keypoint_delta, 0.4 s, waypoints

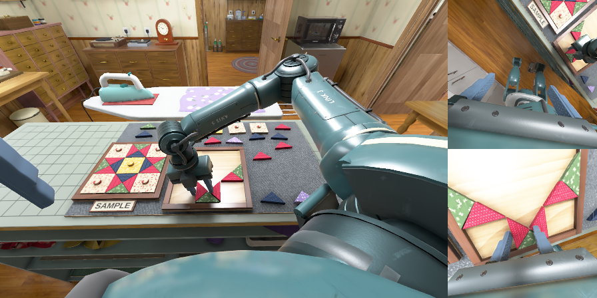R -67 434 284, 22 98 0, 98 -22 2, 44. L -224 138 52, 0 100 0, 82 0 58, 110. Base. Head -35 43. Camera 470, 0 68 73, 100 0 0

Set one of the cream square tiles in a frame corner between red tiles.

R498492500 L500500500 E501500
